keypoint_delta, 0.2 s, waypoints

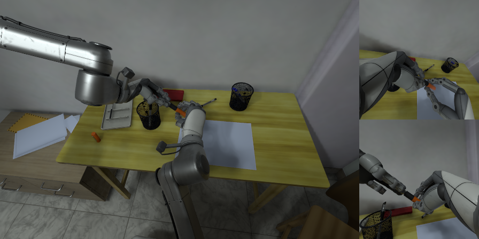R -23 470 418, -38 51 78, 54 -56 63, 9, tips 16 33 135, 25 59 135, 5 58 134, -12 69 132. L -73 433 426, 72 68 -8, 7 -19 -98, 5, tips 17 -39 134, 26 -61 135, 7 -61 136, -11 -44 69. Base. Camera 627, -4 78 62, 100 6 0

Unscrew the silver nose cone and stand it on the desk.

R500500500505495506495505494t508541481i495475487m501488493r500500500 L500500501503497507497502493t501487496i499506498m499507497r500500497 B500500500
